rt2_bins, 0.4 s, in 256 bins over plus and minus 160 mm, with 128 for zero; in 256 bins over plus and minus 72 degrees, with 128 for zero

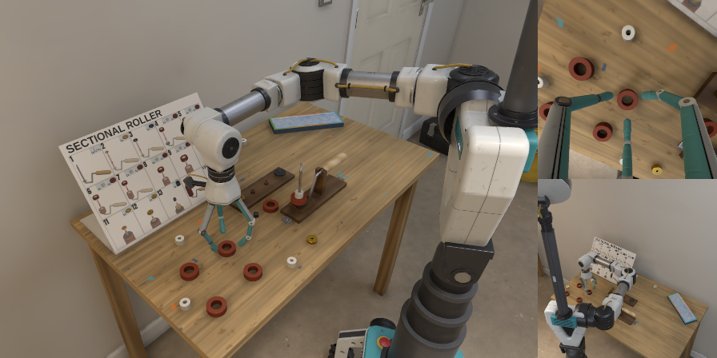R 550 59 820, 0 0 -100, -43 -90 0, 61, tips 0 -37 199, 32 18 199, -32 19 199. Base. Camera 240 731 1555, 23 -77 -59, -96 -29 1

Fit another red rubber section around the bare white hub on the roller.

0 128 128 113 128 128 128 165 128 128 128 128 128 128 128 128 128 128 128 128
